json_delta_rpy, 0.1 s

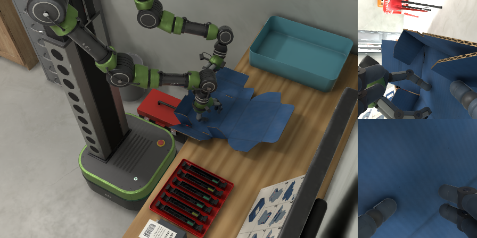R 508 73 31, 18 35 -92, 42 82 39, 45, tips 0 -31 145, 12 31 146, -12 31 146. L 418 173 86, -2 -95 -31, 1 31 -95, 70, tips 0 44 145, 12 -42 146, -12 -43 146. Base. Camera 1010 -932 1522, -33 49 -80, 86 50 -5

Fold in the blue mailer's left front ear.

{"right": {"grip": 0.47}, "left": {"position": {"x": -1.1, "y": -1.0, "z": 0.1}}}
